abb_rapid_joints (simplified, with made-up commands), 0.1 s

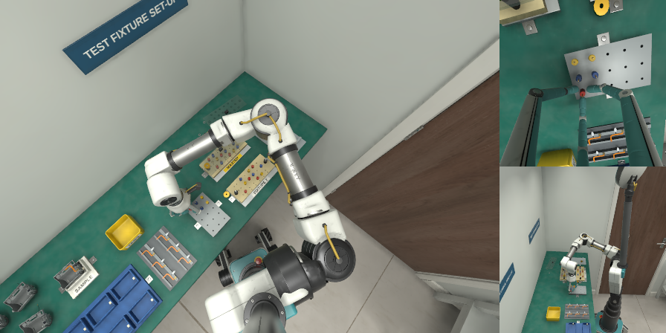R joints 110 7 -103 101 -80 77 110, 403 126 31, 0 0 -100, -95 32 0, 19, tips 0 -16 199, 14 8 199, -14 8 200. Torso joints 240. Base. Camera 154 -26 937, 33 -15 -93, -42 -91 0
MoveAbsJ [110.3,7.2,-103.1,101.0,-80.2,76.6,110.0], v10, fine, tool0;
g_MoveTo 18.9;
Set_thumb [0.0,-16.2,199.1];
Set_index [13.5,7.9,199.4];
Set_middle [-13.6,7.7,199.7];
Set_torso [239.9];
Set_base [0.0,0.0,0.0];

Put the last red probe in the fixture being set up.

MoveAbsJ [110.3,7.2,-103.1,101.0,-80.2,76.7,109.9], v10, fine, tool0;
g_MoveTo 13.4;
Set_thumb [0.0,-13.2,199.1];
Set_index [10.5,6.4,199.4];
Set_middle [-10.1,5.7,199.7];
